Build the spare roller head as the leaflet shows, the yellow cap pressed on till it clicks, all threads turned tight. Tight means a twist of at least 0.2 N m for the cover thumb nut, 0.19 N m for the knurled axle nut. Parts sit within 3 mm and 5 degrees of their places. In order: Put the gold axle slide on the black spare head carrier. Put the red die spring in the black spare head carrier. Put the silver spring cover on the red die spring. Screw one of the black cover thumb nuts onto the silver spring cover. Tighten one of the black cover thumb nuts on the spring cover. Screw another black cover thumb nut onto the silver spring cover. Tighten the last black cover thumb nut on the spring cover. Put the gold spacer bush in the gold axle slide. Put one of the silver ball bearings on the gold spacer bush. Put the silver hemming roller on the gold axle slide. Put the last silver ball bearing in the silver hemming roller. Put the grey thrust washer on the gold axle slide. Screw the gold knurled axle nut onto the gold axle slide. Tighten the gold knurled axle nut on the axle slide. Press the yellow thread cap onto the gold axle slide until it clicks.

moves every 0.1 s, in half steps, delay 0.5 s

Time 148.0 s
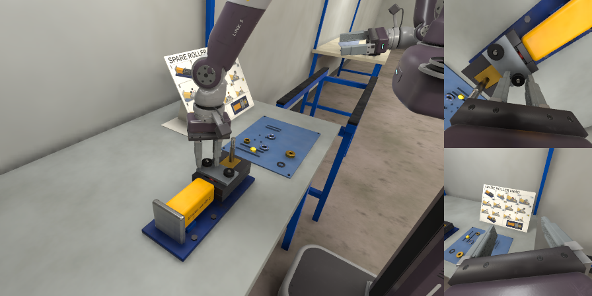C533 R606534478408522531526474593094e662458482 L498594374500600500402500481033e535479367

L503436499
L503452499
L503472499
L501486498
hold
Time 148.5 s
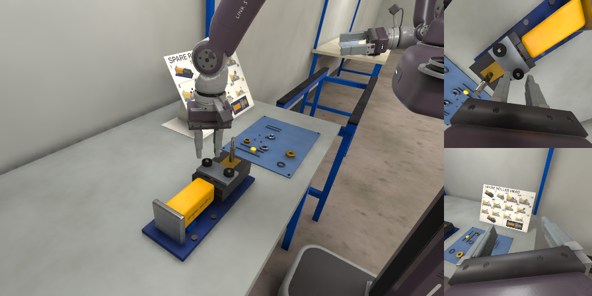C533 R606534478408522531526474593094e662458482 L497585374500600500402500482033e538471366

hold
hold
B500503500
B500511500
B500523500
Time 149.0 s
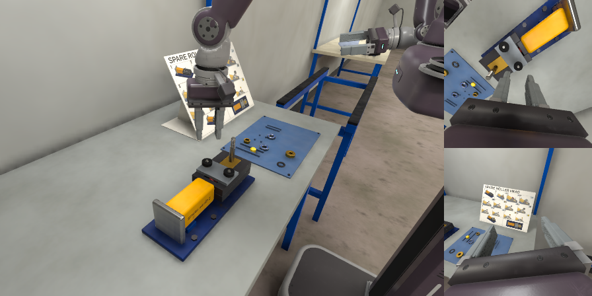C533 R606534478408522531526474593094e662458482 L498574374500600500402500482033e541463366

B500535500
B500544500
B500552501
B500558501
B500562500
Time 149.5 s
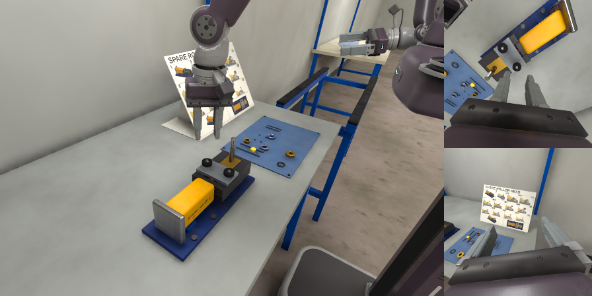C533 R605534476407522531526475593094e661458480 L497574372500600499402500482033e540463364

B500563500
B500561500
B500557500
B500552501
B500543501
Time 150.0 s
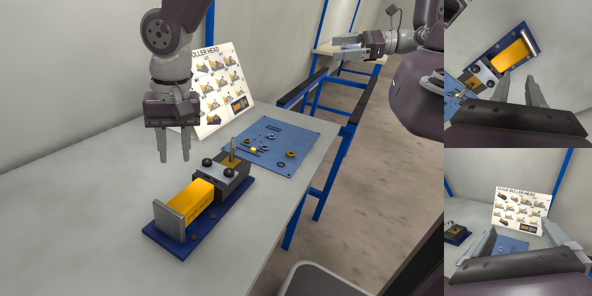C533 R588534452407522531525474593094e646458459 L480574348500600500402500481033e525463342

B500533500
B500522500
L506496506 B500510500
hold
L505496504
